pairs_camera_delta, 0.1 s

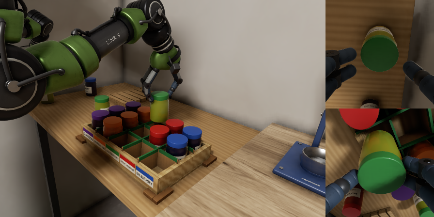R -7 -43 671, -13 85 52, -90 12 -42, 47, tips 0 -31 145, 12 34 147, -12 32 147. L -525 -140 960, -5 92 38, -65 -32 69, 56, tips 0 37 145, 12 -36 146, -12 -36 146. Base. Camera 380, 5 -92 -38

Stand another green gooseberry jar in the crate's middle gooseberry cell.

R: position x=-1 y=+12 z=+4 rotation rx=-0.1 ry=+0.0 rz=+0.0 grip=-15 thumb thumb_x=+0 thumb_y=+28 thumb_z=-10 index index_x=+0 index_y=-24 index_z=-6 middle middle_x=+0 middle_y=-24 middle_z=-6 | L: position x=+0 y=+0 z=+1 grip=-1 thumb thumb_x=+0 thumb_y=+0 thumb_z=+0 | base forward=+0 left=+0 turn_left=+0.0
